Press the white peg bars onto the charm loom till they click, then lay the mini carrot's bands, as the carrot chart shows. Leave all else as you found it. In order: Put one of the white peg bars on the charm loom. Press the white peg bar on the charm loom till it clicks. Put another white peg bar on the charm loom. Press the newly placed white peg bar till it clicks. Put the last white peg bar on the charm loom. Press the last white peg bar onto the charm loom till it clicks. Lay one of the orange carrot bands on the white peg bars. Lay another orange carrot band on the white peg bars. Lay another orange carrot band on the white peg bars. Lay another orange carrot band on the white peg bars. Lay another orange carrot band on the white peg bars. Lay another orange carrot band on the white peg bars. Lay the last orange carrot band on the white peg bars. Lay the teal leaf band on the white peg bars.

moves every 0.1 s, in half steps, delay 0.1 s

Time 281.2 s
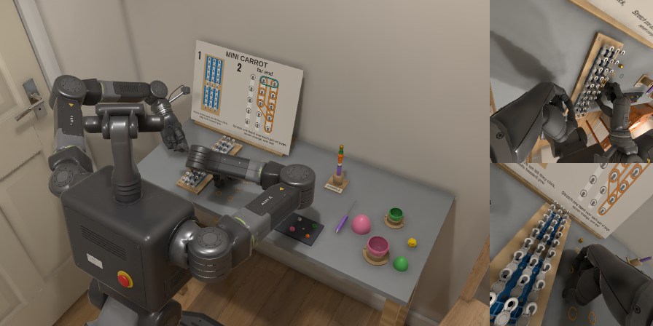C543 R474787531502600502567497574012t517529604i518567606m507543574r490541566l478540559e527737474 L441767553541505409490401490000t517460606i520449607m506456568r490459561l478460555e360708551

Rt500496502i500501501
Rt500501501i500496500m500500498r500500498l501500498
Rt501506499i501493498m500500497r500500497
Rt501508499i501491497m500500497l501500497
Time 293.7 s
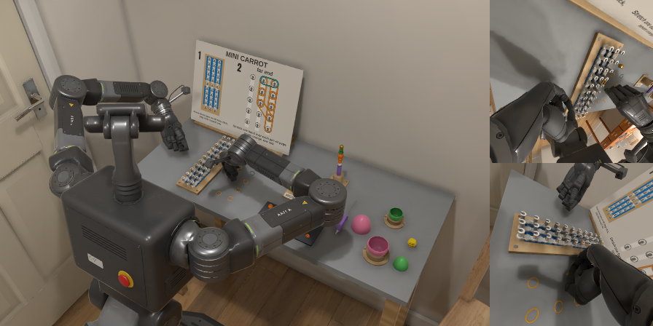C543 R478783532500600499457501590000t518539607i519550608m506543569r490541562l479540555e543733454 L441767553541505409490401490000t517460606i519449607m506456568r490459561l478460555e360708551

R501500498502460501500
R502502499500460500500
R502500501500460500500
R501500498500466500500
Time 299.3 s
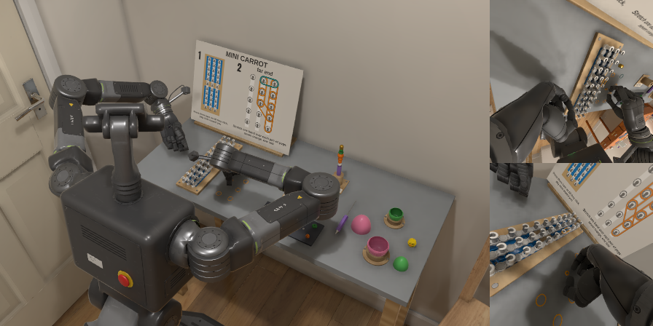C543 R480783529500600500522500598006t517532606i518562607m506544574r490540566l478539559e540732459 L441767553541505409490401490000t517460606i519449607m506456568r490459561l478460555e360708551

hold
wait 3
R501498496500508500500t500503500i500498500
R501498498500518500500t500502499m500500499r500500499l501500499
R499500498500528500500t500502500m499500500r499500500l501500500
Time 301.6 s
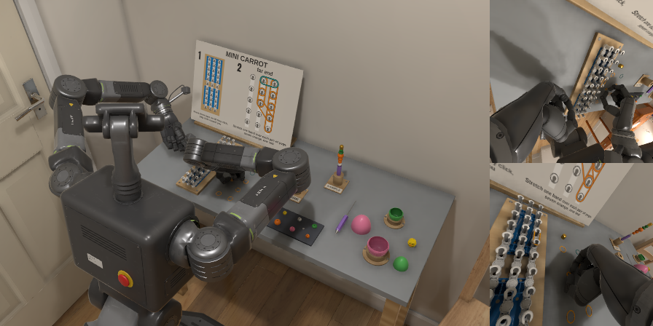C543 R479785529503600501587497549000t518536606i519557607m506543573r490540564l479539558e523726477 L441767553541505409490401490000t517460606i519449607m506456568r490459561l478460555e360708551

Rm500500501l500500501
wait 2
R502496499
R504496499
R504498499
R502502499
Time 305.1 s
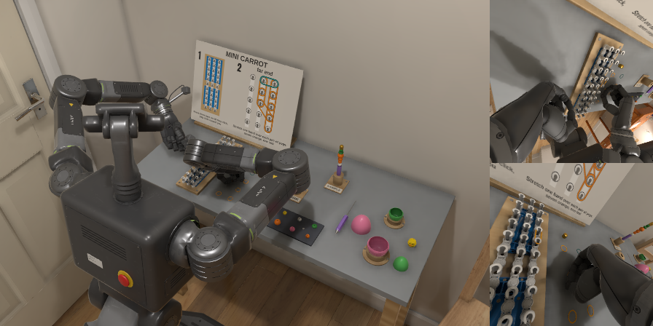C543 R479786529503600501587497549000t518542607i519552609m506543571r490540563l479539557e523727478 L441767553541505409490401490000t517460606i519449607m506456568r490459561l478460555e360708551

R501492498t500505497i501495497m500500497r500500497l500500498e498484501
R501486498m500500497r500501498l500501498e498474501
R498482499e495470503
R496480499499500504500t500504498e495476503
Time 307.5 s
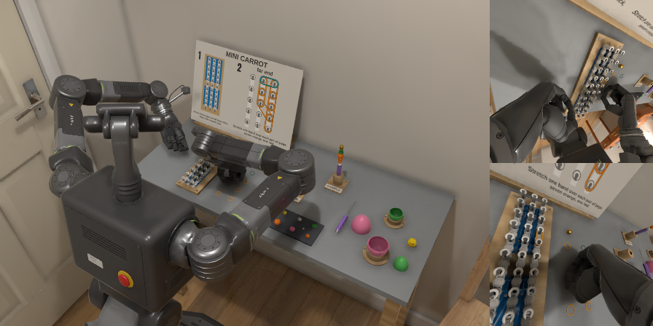C543 R477786529485599492586517548000t518542607i519552609m507544568r490542560l478540555e527725475 L441767553541505409490401490000t517460606i519449607m506456568r490459561l478460555e360708551

R504500499
R506500500
R504500499
hold
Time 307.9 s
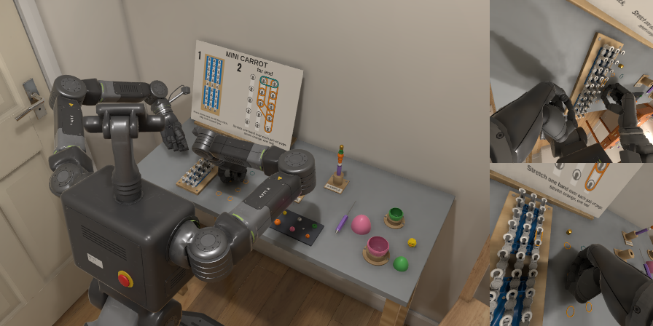C543 R478786529485599492586517548000t518542607i519552609m507544568r490542560l478540555e527725475 L441767553541505409490401490000t517460606i519449607m506456568r490459561l478460555e360708551

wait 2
Rt500503498i500497498r500500501l501500501
R499498496t500498499i500502499m500500503r500500502l500500502
R497498495t500493500i499507499m500500505r500500503
R495498495t500492499i499508499l500500502
R495496495i499507500r500500502l500500502
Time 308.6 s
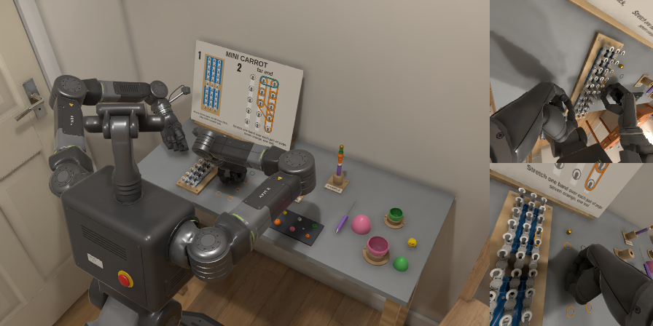C543 R477786529485599492586517548000t518538607i519555608m507543572r490542562l478540556e527725475 L441767553541505409490401490000t517460606i519449607m506456568r490459561l478460555e360708551

Rt500497500i499505501m499500502r500500502
Ri500502500l500500502
R499498498
Rr500499501
Rl501499501
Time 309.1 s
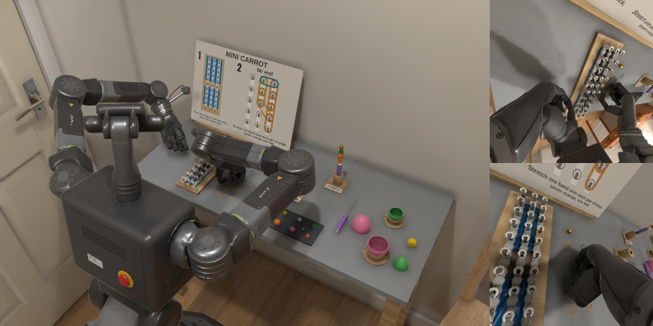C543 R477786529485599492586517548004t518534607i518561607m506543574r490542565l478540559e527725475 L441767553541505409490401490000t517460606i519449607m506456568r490459561l478460555e360708551

Rr500499501
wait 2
R501494498
R499490496
R497490495501500498500
R495492495504500495500
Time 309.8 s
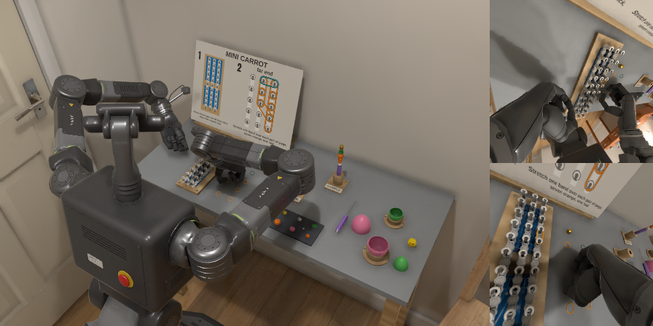C543 R477785528485599492586517548004t518533607i518561607m506543574r490540566l479539560e526725475 L441767553541505409490401490000t517460606i519449607m506456568r490459561l478460555e360708551

R493494494508500486500
R490496493512500478500
R486498492516500471500e463480527
R486498490517500467500e454468531
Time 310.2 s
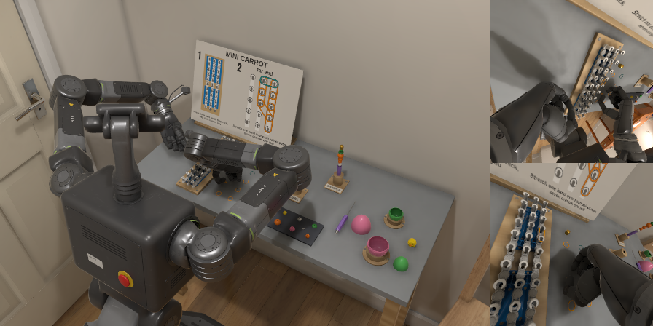C543 R475784528496600498587505548004t518533607i518561607m506543574r490540566l479539560e524724477 L441767553541505409490401490000t517460606i519449607m506456568r490459561l478460555e360708551

R488496490516500471500e453460528
R492498492513500477500e458472524
R497498495508500486500
R499498498
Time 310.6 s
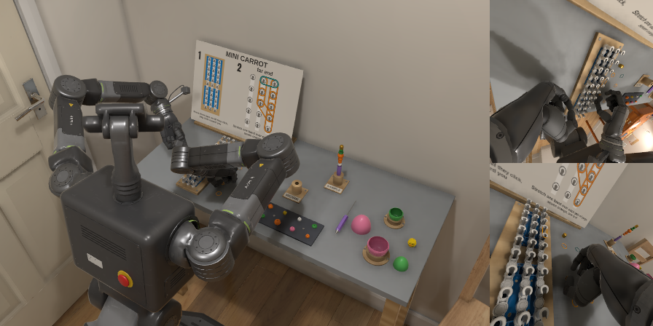C543 R474784527514599508586484548004t518533607i518561607m506543574r490540566l479539560e515717483 L441767553541505409490401490000t517460606i519449607m506456568r490459561l478460555e360708551

R501498498
hold
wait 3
R501502498
R501506498
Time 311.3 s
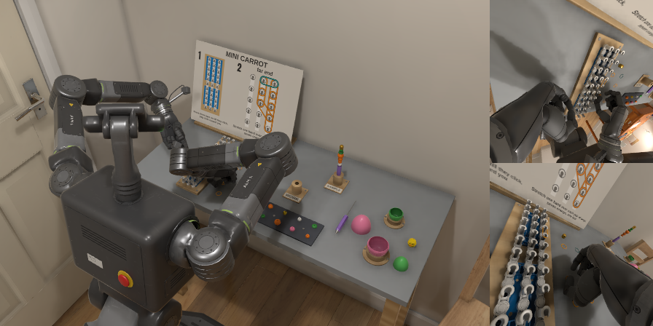C543 R474784527516598508586482548004t518533607i518561607m506543574r490540566l479539560e514717483 L441767553541505409490401490000t517460606i519449607m506456568r490459561l478460555e360708551

R501508498
R501506498
hold
hold
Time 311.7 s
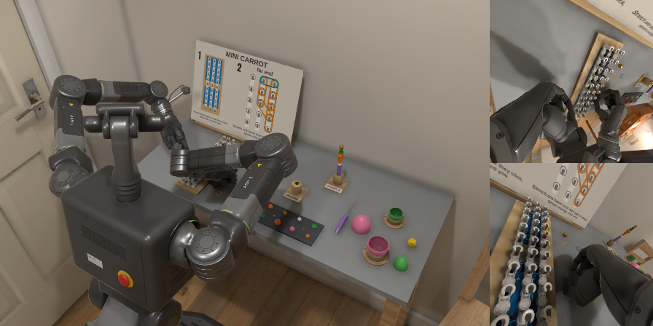C543 R474786527515598508586482548004t518534606i518561607m506543574r490540566l479539560e514718484 L441767553541505409490401490000t517460606i519449607m506456568r490459561l478460555e360708551

hold
R499500496
R495500495
R493500494t500499500
R493498494
R493498494
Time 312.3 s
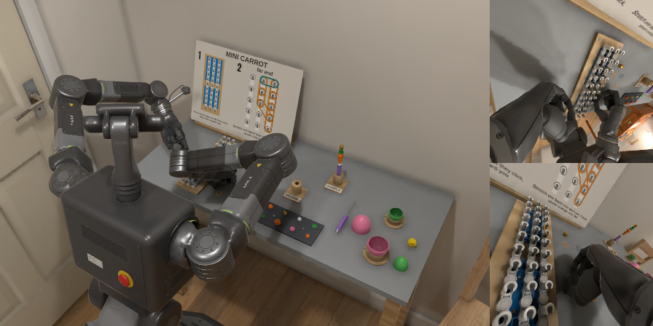C543 R473786527515598508586482548002t518535606i518561607m506543574r490540566l479539560e513718484 L441767553541505409490401490000t517460606i519449607m506456568r490459561l478460555e360708551

R493498494t499497501
R493498494
R495498495
R497498495
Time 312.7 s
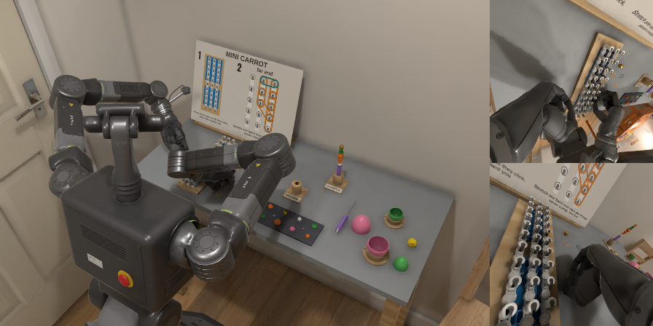C543 R472786526515598508586482548004t517534606i518561607m506543574r490540566l479539560e513719484 L441767553541505409490401490000t517460606i519449607m506456568r490459561l478460555e360708551

Rt500498502
hold
hold
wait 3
R501494498e496488501
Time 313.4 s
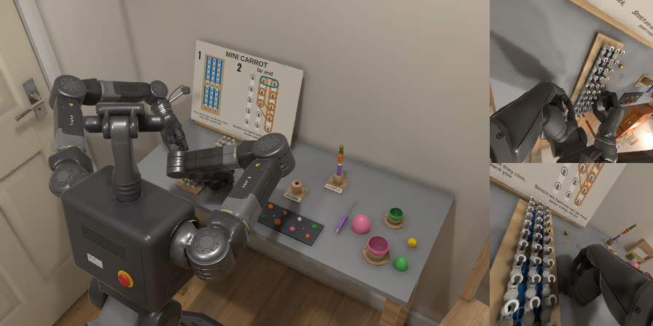C543 R471786526515598508586482548004t517533607i518561607m506543574r490540566l479539560e512719484 L441767553541505409490401490000t517460606i519449607m506456568r490459561l478460555e360708551

R501488498e494478500
R502484499e494470498
R508484500t501500499e499472496
R516484502t501501499e508478492
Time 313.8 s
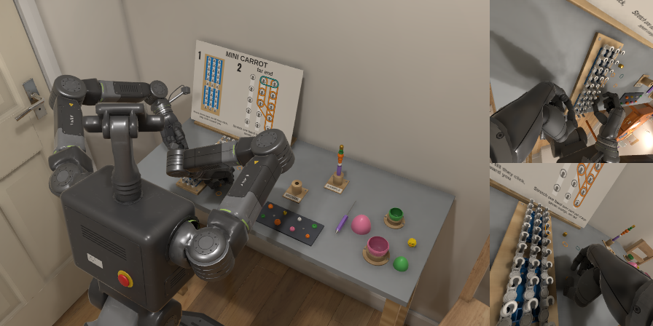C543 R472784526515598509586482548006t517532608i518561607m506543574r490540566l479539560e512715484 L441767553541505409490401490000t517460606i519449607m506456568r490459561l478460555e360708551

R522486504e515488490
R525486507t500501500e518490488
R523486506
R516490502
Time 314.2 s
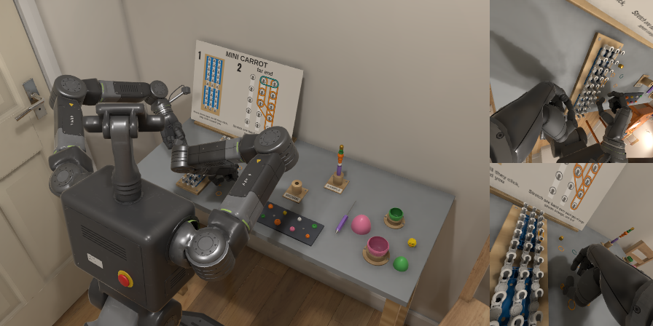C543 R476782527515598508586483548005t518533607i518561607m506543574r490540566l479539560e514712482 L441767553541505409490401490000t517460606i519449607m506456568r490459561l478460555e360708551

hold
hold
hold
R501498498
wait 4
R499498498499492502500
R497498497498482501500
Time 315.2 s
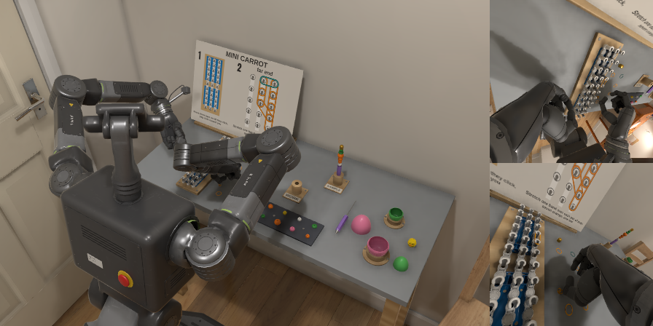C543 R477781528515598508586482548004t518533607i518561607m506543574r490540566l479539560e515711481 L441767553541505409490401490000t517460606i519449607m506456568r490459561l478460555e360708551

R497498495498472501500
R495500495496466501500
R495500495496462501500
R495500496496462501500e527488478
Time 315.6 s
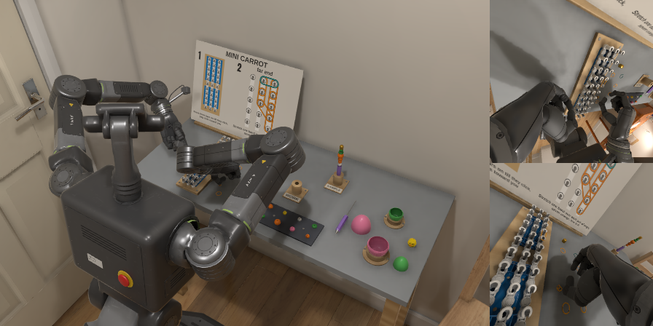C543 R476781527513599509577484562004t518533607i518561607m506543574r490540566l479539560e519710479 L441767553541505409490401490000t517460606i519449607m506456568r490459561l478460555e360708551

R495498495495462503500
R493498496495460503500
R495498495495460503500e528490473
R495500495495462503500
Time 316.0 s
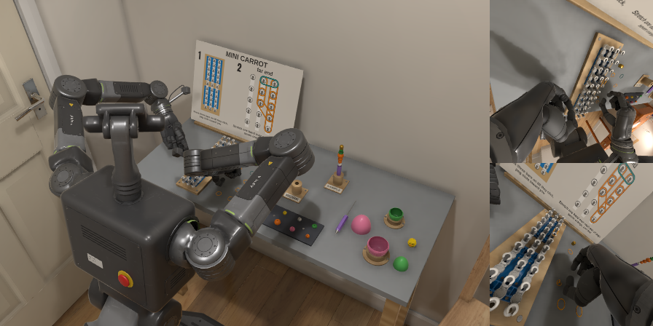C543 R475781527510599508558488581004t518533607i518561607m506543574r490540566l479539560e524708474 L441767553541505409490401490000t517460606i519449607m506456568r490459561l478460555e360708551

R495500496497462503500
R493500496498462501500
R495498496498460501500
R495498495495460503500e525492470
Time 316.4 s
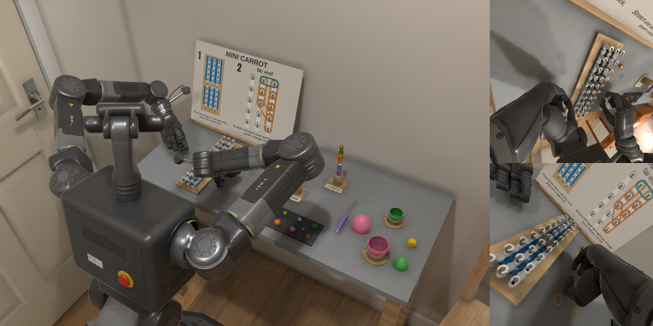C543 R473782527507600507534491593004t518533607i518561607m506543574r490540566l479539560e529707469 L441767553541505409490401490000t517460606i519449607m506456568r490459561l478460555e360708551

R495498496495460503500
R495500496495462503500
R495500496495462503500
R495500496495462503500 L501496498
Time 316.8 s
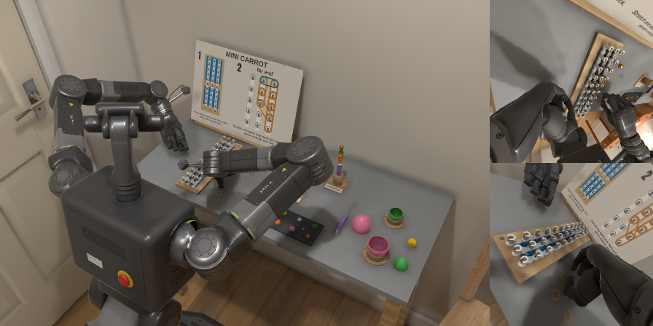C543 R472782526504600505508494600004t518533607i518561607m506543574r490540566l479539560e534706464 L441767553541505409490401490000t517460606i519449607m506456568r490459561l478460555e360708551

R495500496496462501500
R493500494496462501500e506490487
R495498495495462503500e504482487
R495498496497462503500
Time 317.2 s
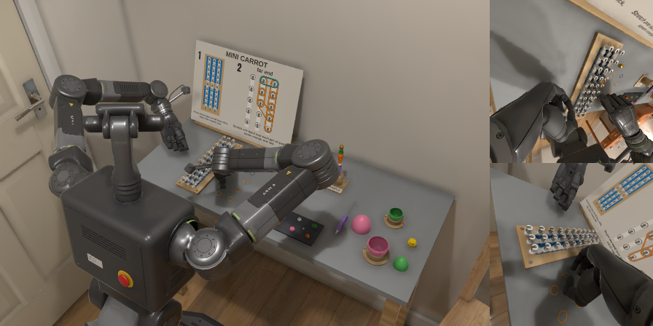C543 R471783526502600502481498598004t518533607i518561607m506543574r490540566l479539560e536705460 L441767553541505409490401490000t517460606i519449607m506456568r490459561l478460555e360708551

R496498499497468503500
R497498497498476501500
R497498497499486502500
hold
